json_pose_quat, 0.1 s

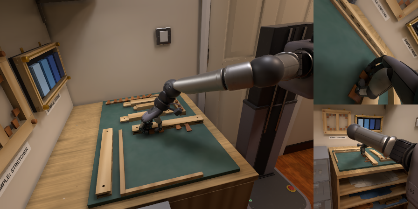R 51 -707 21, 0 0 -100, -4 -100 0, 14, tips 14 21 90, 14 58 92, 5 36 62, -8 34 55. Base. Camera 620 -771 449, -87 15 -46, 21 98 -8
{"arm": {"position": [0.051, -0.707, 0.021], "rotation": [0.001, 1.000, -0.022, 0.000], "gripper": 0.014, "thumb": [0.014, 0.021, 0.090], "index": [0.014, 0.058, 0.092], "middle": [0.005, 0.036, 0.062], "ring": [-0.008, 0.034, 0.055]}, "base": [0.000, 0.000, 0.000]}

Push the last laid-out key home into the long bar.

{"arm": {"position": [0.051, -0.706, 0.021], "gripper": 0.008, "thumb": [0.015, 0.025, 0.090], "index": [0.015, 0.053, 0.092]}}
